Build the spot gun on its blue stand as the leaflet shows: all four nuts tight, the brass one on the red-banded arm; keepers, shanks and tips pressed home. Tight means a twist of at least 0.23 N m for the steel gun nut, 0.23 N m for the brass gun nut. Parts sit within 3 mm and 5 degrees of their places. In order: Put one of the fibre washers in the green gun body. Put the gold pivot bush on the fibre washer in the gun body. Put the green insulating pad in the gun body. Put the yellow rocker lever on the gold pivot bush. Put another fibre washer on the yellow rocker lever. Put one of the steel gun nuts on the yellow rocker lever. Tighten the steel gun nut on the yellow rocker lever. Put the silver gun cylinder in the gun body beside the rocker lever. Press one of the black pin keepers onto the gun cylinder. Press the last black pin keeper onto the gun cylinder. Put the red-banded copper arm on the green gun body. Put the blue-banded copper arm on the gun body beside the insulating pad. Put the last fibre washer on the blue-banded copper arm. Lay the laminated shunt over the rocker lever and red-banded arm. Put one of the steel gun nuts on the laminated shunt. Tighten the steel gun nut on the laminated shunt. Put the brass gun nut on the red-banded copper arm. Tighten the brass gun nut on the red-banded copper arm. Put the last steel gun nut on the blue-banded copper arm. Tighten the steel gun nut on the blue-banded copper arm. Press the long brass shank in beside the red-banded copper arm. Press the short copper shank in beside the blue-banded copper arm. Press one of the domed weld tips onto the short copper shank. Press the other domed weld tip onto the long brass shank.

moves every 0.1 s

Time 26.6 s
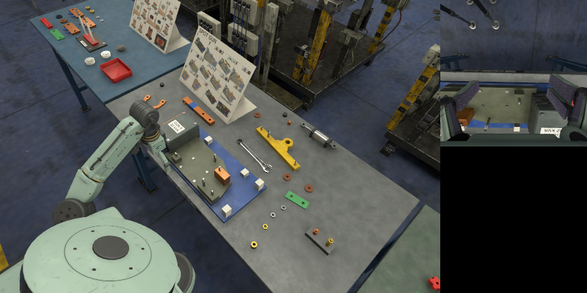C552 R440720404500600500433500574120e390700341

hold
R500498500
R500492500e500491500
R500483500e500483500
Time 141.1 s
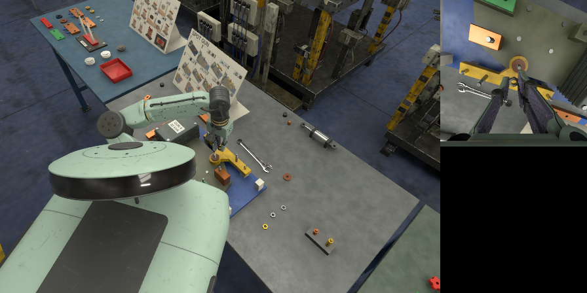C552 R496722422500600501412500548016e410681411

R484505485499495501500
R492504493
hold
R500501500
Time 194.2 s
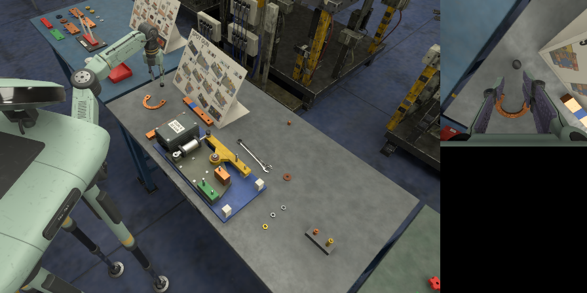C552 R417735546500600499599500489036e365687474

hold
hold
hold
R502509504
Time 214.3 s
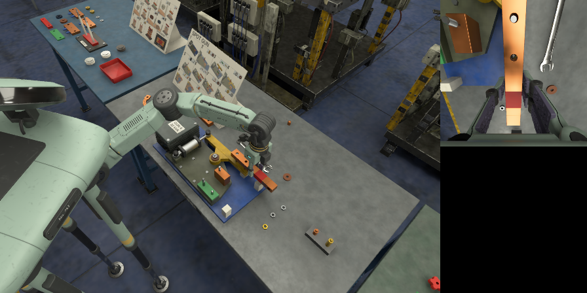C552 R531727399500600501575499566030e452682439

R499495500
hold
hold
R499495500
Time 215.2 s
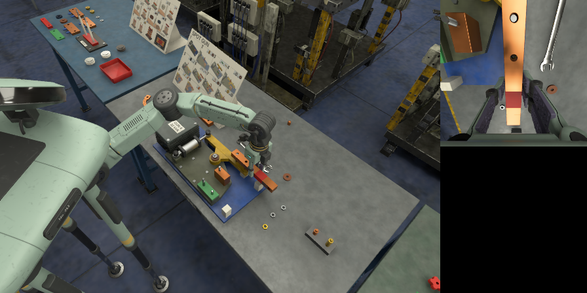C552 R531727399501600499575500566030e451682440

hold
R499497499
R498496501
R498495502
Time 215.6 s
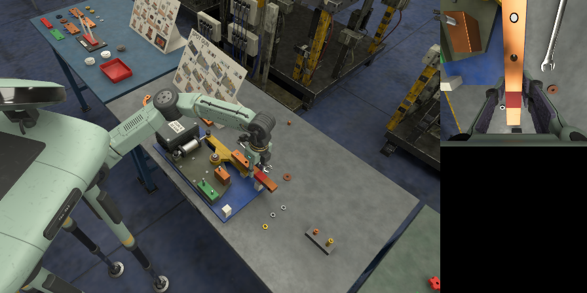C552 R531727399501600498575501566030e451683440

hold
R500495501
R501495499
R500495498
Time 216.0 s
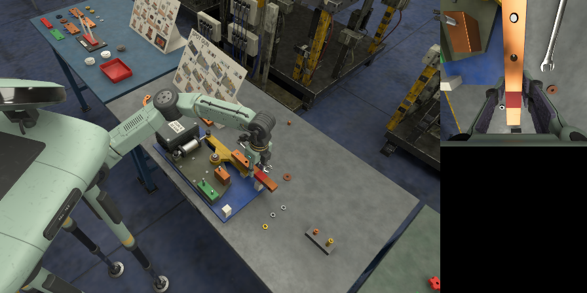C552 R531727399501600498575501566030e451683440

R499495498
R498495499
R497495501
hold
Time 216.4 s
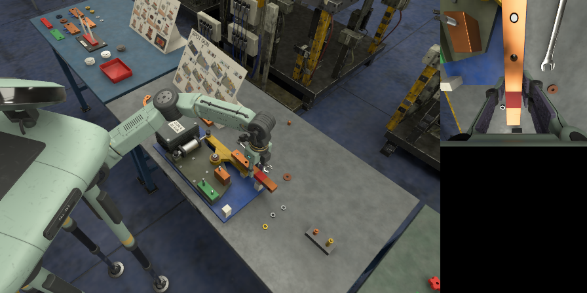C552 R531727399501600498576501566030e451683441

hold
R500495500
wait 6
R499495499
hold
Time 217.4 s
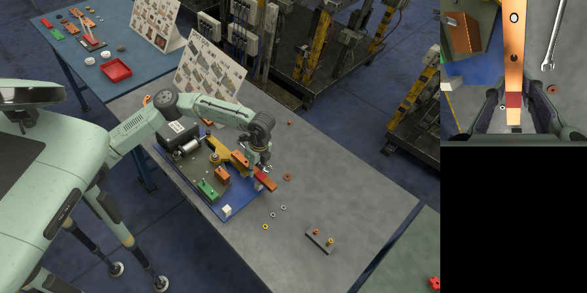C552 R531727399501600498575501566030e451683440

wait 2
R499496500
R499498500
R499501500
R499502500
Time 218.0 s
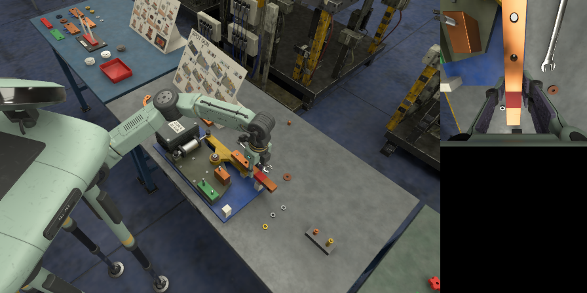C552 R531728399501600498575501566030e451684441

R499501500
R499501500
R499501500
R500501500
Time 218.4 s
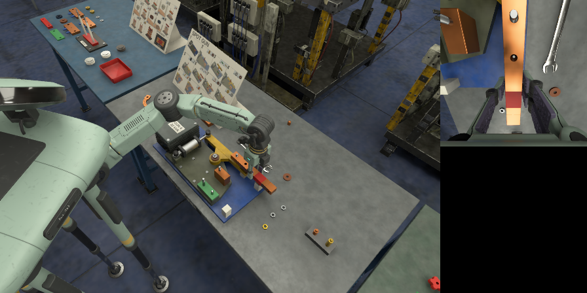C552 R531731399501600498575501566030e451685441

R500501500
R500501500501500499500
R499500500e498499502
R499499500e498498501
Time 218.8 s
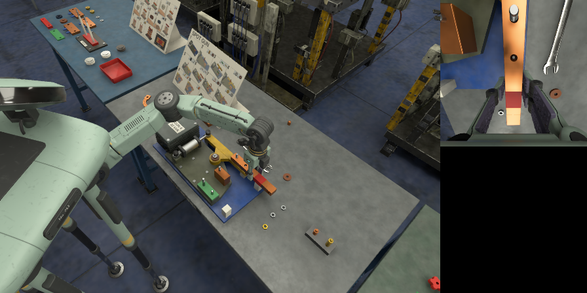C552 R531733399502600499575499566030e451686442

Re500499499
hold
hold
R499496500501500501516
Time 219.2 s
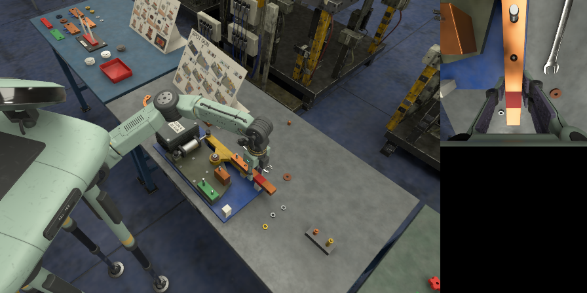C552 R531733399502600498575499566030e451686443

R499499500
hold
R500500500500500501500
R499488501500497500500e498491498
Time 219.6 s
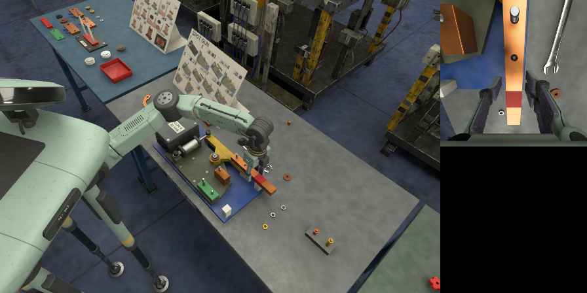C552 R531733399502600499575499566046e451686442

R497475503500491500500e496483497
R492468513500482501500
R486469523499475501500
R480478533499471501500
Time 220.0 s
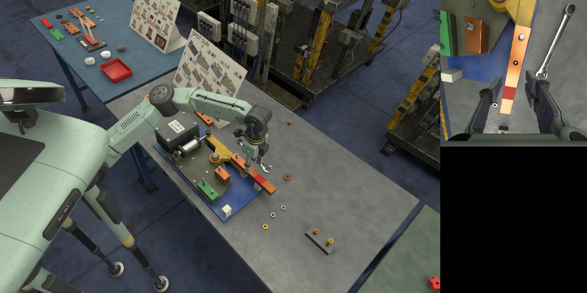C552 R527721404501600499557500582046e447679444

R476487539499469501500e471487524
R475495541500469501500
R475499541500470501500
R474502541499469501500
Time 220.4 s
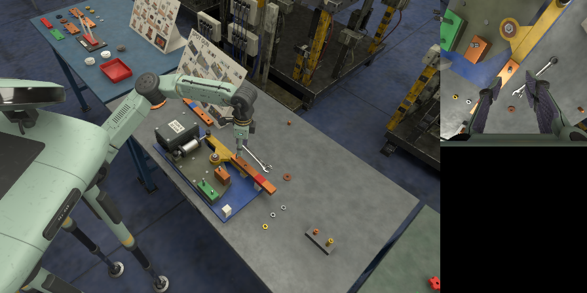C552 R518717419502600499520501598046e433675454

R475503540499470501500e467495520
R475504541500470501500e467493517
R475505541500470501500e467495516
R475505541500470501500e468499515
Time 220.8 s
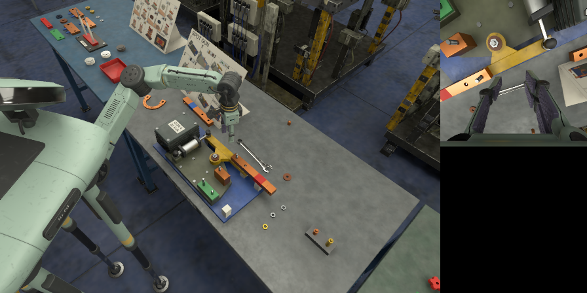C552 R505719439502600498469502595046e418673463

R474505541499470501500e471510517
R474505540499470501500
R475505541500470501500
R475505541500470501500
